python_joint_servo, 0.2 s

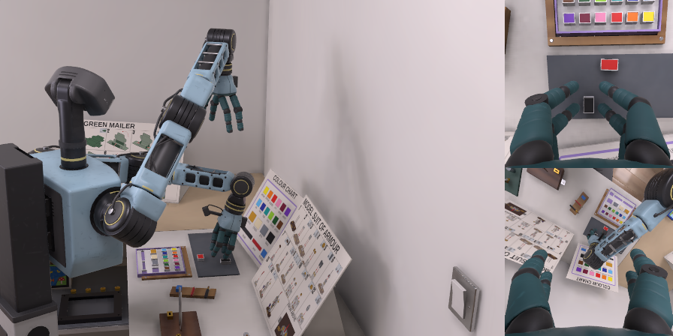R joints 142 -7 -125 33 -30 115 127, 473 -34 464, 0 0 -100, 0 100 0, 112, tips 19 -66 131, 19 66 131, -19 66 131, -19 -66 131. L joints 82 -5 -90 41 89 -101 -73, 511 16 47, -27 15 -95, 50 87 -1, 27, tips 19 22 131, 19 -22 131, -19 -21 131, -19 22 131. Torso joints 644. Base. Camera -627 -1516 931, 60 73 -31, 78 -63 2
right.servo_j([2.477, -0.121, -2.175, 0.568, -0.528, 2.013, 2.212])
right.gripper.move(0.112)
right.move_thumb(0.019, -0.066, 0.131)
right.move_index(0.019, 0.066, 0.131)
right.move_middle(-0.019, 0.066, 0.131)
right.move_ring(-0.019, -0.066, 0.131)
left.servo_j([1.426, -0.093, -1.574, 0.708, 1.560, -1.760, -1.282])
left.gripper.move(0.027)
left.move_thumb(0.019, 0.022, 0.131)
left.move_index(0.019, -0.022, 0.131)
left.move_middle(-0.019, -0.021, 0.131)
left.move_ring(-0.019, 0.022, 0.131)
torso.move(0.644)
base.move(0.000, 0.000, 0.000)

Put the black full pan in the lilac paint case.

right.servo_j([2.478, -0.120, -2.175, 0.570, -0.527, 2.012, 2.213])
left.servo_j([1.418, -0.107, -1.579, 0.686, 1.550, -1.745, -1.292])
left.move_index(0.019, -0.021, 0.131)
left.move_middle(-0.019, -0.022, 0.131)
left.move_ring(-0.019, 0.021, 0.131)
